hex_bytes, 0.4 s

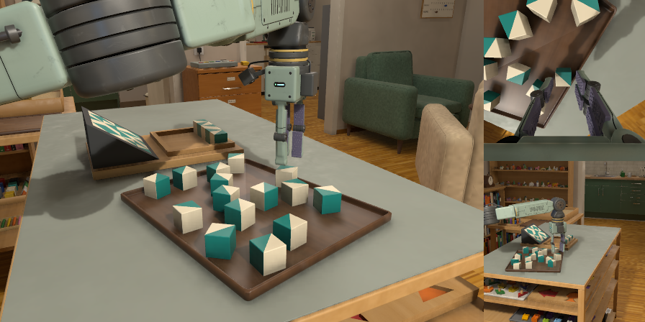R 74 202 636, 0 100 0, 41 0 91, 40. Base. Camera 272, -1 33 94, 100 2 0

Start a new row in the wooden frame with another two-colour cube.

7ED7F8869800800800ABA800800800
